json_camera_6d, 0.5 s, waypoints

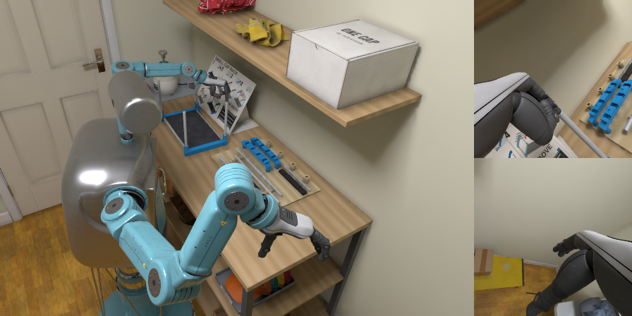R 111 191 749, 5 78 62, 100 -3 -5, 96, tips 15 -12 123, 21 106 124, 4 106 125. L -57 -277 1739, 34 76 55, -94 34 10, 0, tips 21 -44 80, 16 -54 126, 6 -44 74. Base. Camera 1122, 4 -78 -62
{"right": {"position": [0.111, 0.191, 0.749], "rotation": [0.018, -0.624, 0.782, 0.998, -0.029, -0.047], "gripper": 0.096, "thumb": [0.015, -0.012, 0.123], "index": [0.021, 0.106, 0.124], "middle": [0.004, 0.106, 0.125]}, "left": {"position": [-0.057, -0.277, 1.739], "rotation": [0.107, 0.550, -0.828, -0.935, 0.339, 0.104], "gripper": 0.000, "thumb": [0.021, -0.044, 0.080], "index": [0.016, -0.054, 0.126], "middle": [0.006, -0.044, 0.074]}, "base": [0.000, 0.000, 0.000]}

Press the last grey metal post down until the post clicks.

{"right": {"position": [0.110, 0.193, 0.749], "rotation": [0.018, -0.624, 0.781, 0.999, -0.029, -0.046], "gripper": 0.096, "thumb": [0.015, -0.012, 0.123], "index": [0.021, 0.106, 0.124], "middle": [0.004, 0.106, 0.125]}, "left": {"position": [-0.059, -0.258, 1.754], "rotation": [0.104, 0.547, -0.831, -0.947, 0.310, 0.085], "gripper": 0.000, "thumb": [0.021, -0.044, 0.080], "index": [0.017, -0.046, 0.124], "middle": [0.007, -0.044, 0.074]}, "base": [0.000, 0.000, 0.000]}
